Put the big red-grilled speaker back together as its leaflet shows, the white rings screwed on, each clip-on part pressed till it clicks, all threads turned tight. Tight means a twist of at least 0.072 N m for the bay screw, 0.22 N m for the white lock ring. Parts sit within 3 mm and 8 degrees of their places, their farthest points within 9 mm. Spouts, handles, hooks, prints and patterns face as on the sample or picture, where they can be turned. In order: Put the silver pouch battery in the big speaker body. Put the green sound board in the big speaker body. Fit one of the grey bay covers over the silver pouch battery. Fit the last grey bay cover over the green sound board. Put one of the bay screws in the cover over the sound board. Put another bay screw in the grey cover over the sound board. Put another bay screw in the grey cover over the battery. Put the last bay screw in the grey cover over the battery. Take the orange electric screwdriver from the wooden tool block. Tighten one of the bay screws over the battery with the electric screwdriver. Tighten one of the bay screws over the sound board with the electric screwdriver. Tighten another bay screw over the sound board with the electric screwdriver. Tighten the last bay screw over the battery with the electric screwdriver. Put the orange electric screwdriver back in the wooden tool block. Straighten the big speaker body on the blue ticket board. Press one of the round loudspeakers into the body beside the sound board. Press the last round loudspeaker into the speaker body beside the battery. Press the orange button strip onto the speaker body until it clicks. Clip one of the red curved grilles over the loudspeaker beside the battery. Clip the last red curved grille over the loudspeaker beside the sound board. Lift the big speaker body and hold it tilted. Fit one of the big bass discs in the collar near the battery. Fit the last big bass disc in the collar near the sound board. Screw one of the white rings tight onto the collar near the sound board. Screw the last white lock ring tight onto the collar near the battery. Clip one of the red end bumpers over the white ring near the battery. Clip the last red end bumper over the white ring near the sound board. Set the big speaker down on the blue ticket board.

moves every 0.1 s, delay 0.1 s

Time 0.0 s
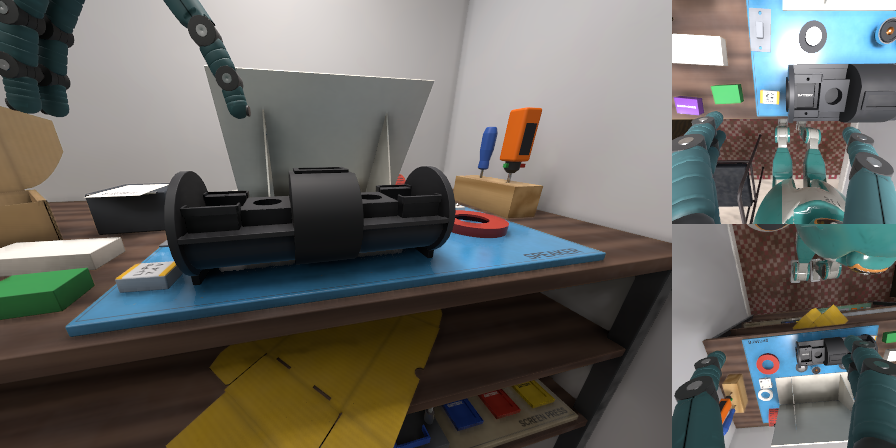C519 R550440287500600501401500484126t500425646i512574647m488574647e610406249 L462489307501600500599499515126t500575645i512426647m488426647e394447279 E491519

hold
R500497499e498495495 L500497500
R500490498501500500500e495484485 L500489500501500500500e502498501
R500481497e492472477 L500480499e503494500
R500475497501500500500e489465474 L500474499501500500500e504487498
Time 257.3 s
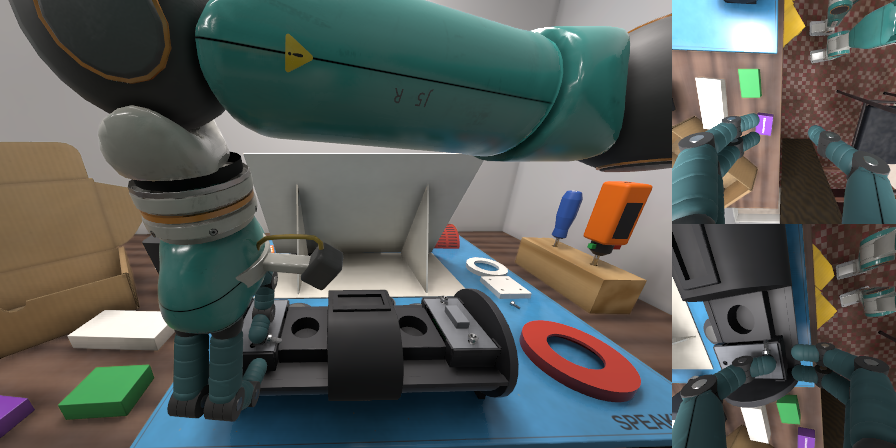C519 R482545294500598520492520402015t500483630i512515630m488515630e555491296 L427523282500600500500500400053t500536646i512465646m488466647e372457231 E491519

hold
R499498500
R499497500
R499496500
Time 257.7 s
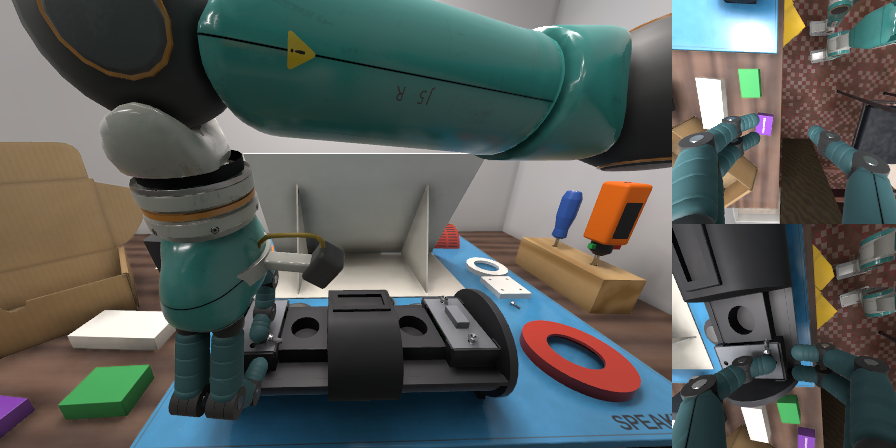C519 R482544294500598520492520402015t500483630i512515630m488515630e555491296 L427523282500600500500500400053t500536646i512465646m488466647e372457231 E491519

R500497501498503500500
R501498502497507501500
R502499504495511502500
R502498506494513502500
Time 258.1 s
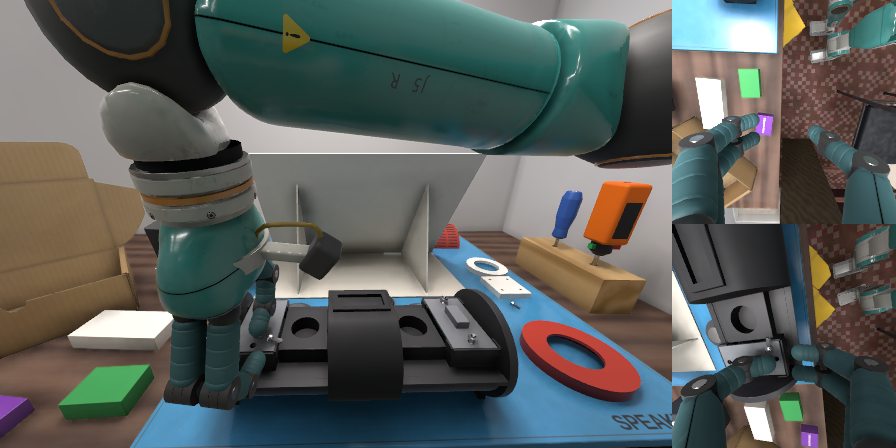C519 R482543294501598518487518402015t500483630i512515630m488515630e555491296 L427523282500600500500500400053t500536646i512465646m488466647e372457231 E491519

R502498506494514502500
R502498506494515501500
R502498505493514501500
R502498505493513501500
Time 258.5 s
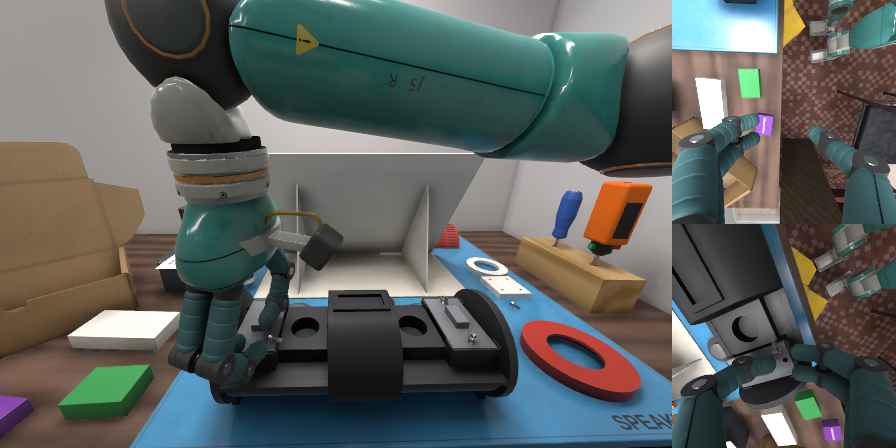C519 R483542296501600508466508406015t500483630i512515630m488515630e557492296 L427523282500600500500500400053t500536646i512465646m488466647e372457231 E491519

R502500505495511500500
R501501503497508500500
R500501501
R500500501500501500500
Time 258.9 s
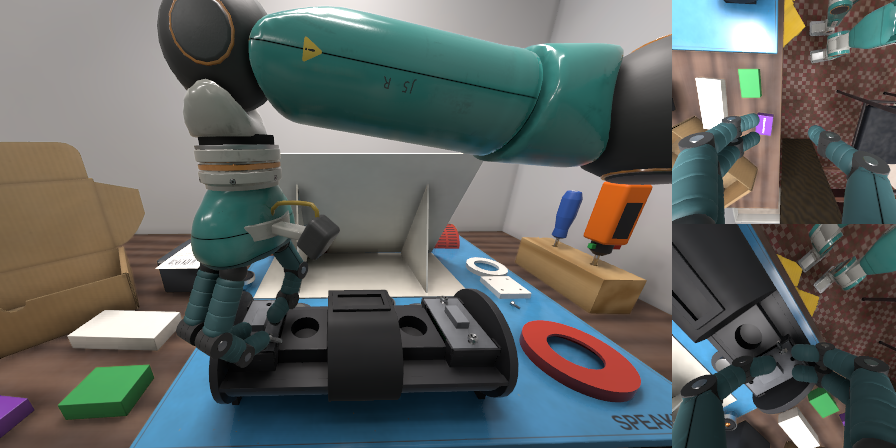C519 R483542298500600500451500413015t500483630i512515630m488515630e557494295 L427523282500600500500500400053t500536646i512465646m488466647e372457231 E491519

hold
R500500500
hold
R500503500
R500505500
R500506500
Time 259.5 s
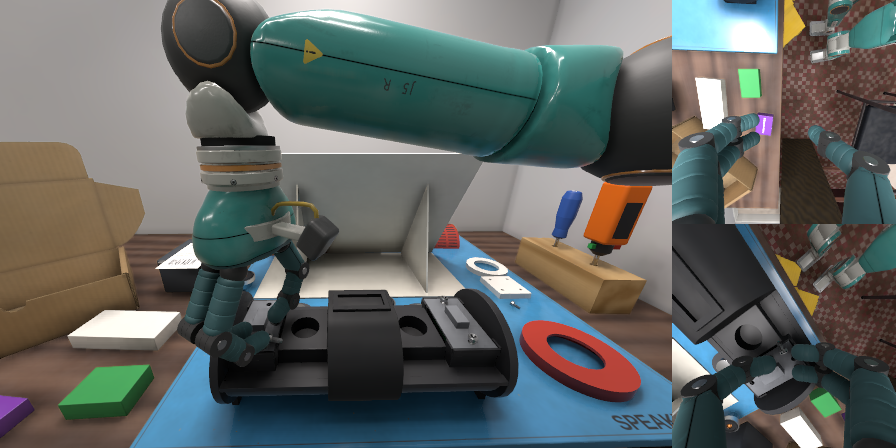C519 R483543298500600500450500413015t500483630i512515630m488515630e557494295 L427523282500600500500500400053t500536646i512465646m488466647e372457231 E491519

R500506500
hold
hold
hold
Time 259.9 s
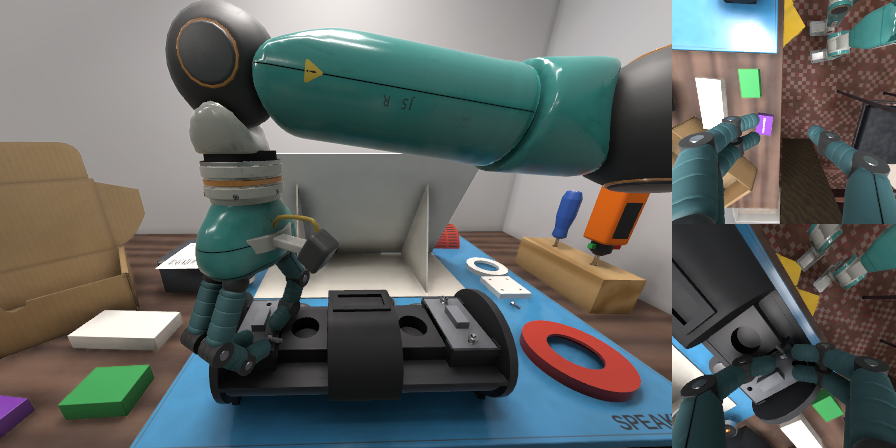C519 R483545298500600500450500413015t500483630i512515630m488515630e557495295 L427523282500600500500500400053t500536646i512465646m488466647e372457231 E491519

hold
R500501500
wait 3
R500501500
hold
hold
Rt500504500i500496500m500496500
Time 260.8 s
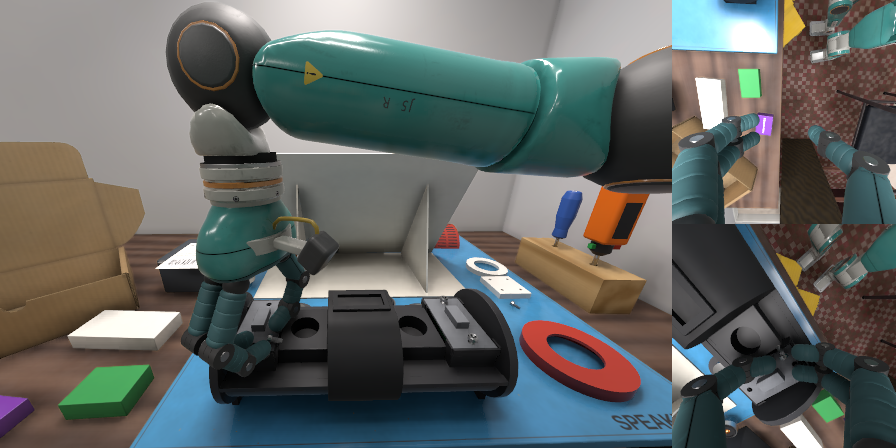C519 R483545298500600500450500413014t500484629i512515630m488515630e557495295 L427523282500600500500500400053t500536646i512465646m488466647e372457231 E491519

Rt500505500i500495500
Ri500495500m500496500
Rt500504500i500495500m500496500
Ri500495500m500496500
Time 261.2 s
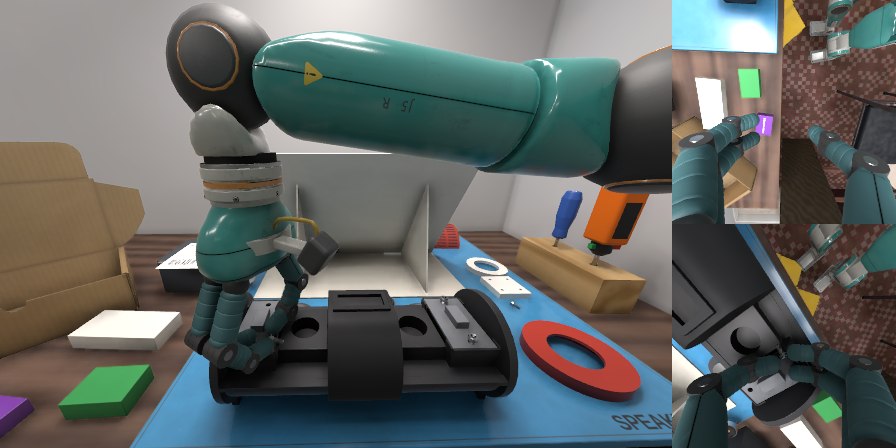C519 R483545298500600500450500413004t500489629i512510630m488511630e557495295 L427523282500600500500500400053t500536646i512465646m488466647e372457231 E491519

Rt500503500i500495500m500496500
Rt500498500i500501500m500496500
Rt500499500i500499500m500500501
Rt500501499i500498499m500500499
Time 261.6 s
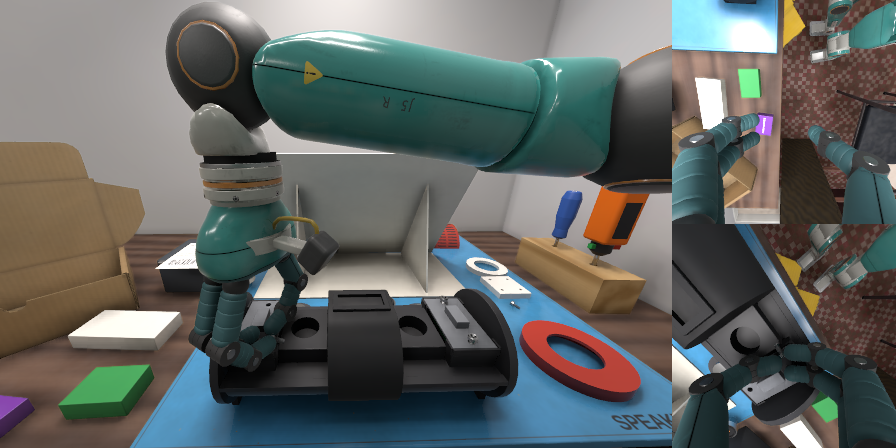C519 R483545298500600500450500413002t500489629i512509631m488507630e557495295 L427523282500600500500500400053t500536646i512465646m488466647e372457231 E491519

R500500500
Rt500502499
hold
hold
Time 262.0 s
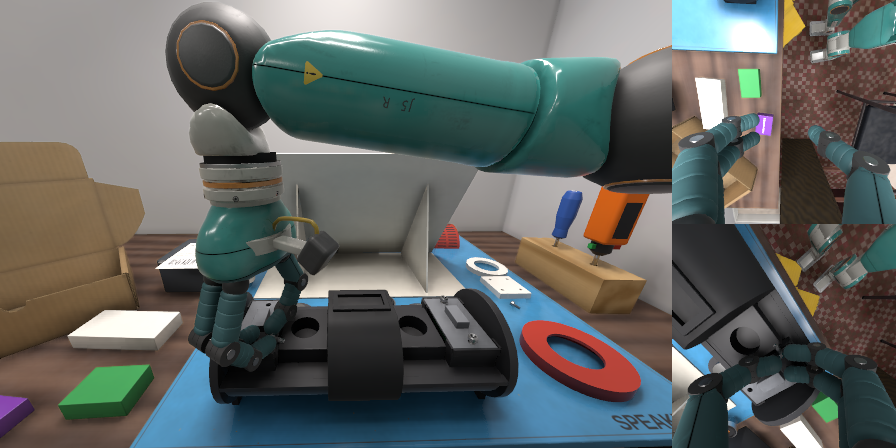C519 R483545298500600500450500413001t500489629i512508631m488507629e557495295 L427523282500600500500500400053t500536646i512465646m488466647e372457231 E491519

hold
R500499500
R500498500
R500496500
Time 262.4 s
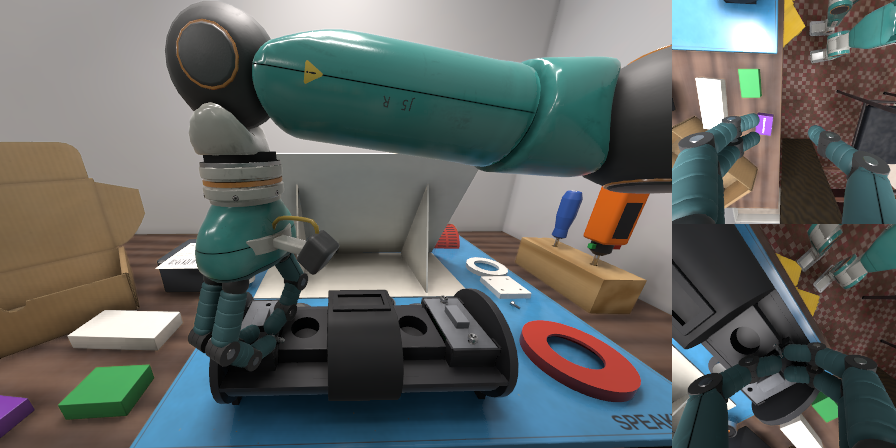C519 R483545298500600500450500413001t500489629i512508631m488507629e557495295 L427523282500600500500500400053t500536646i512465646m488466647e372457231 E491519

R500495500
R500495500
R500496500
hold
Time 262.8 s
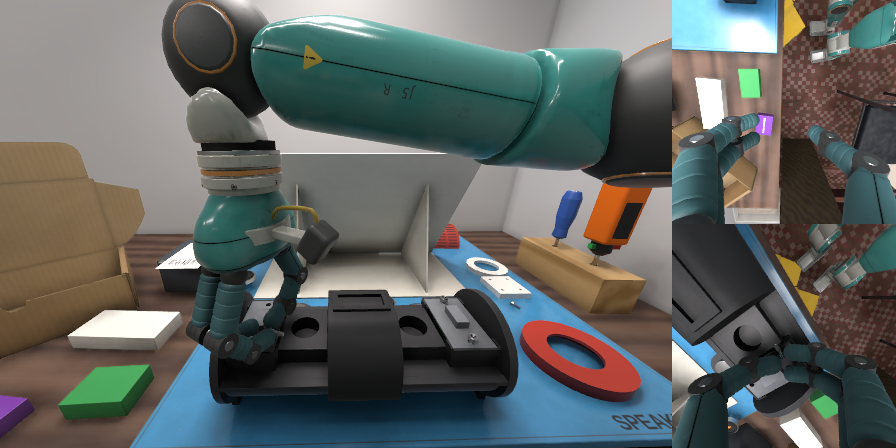C519 R483543298500600500450500413001t500489629i512508631m488507629e557494295 L427523282500600500500500400053t500536646i512465646m488466647e372457231 E491519

hold
hold
R500497499
R499494498
R498491497
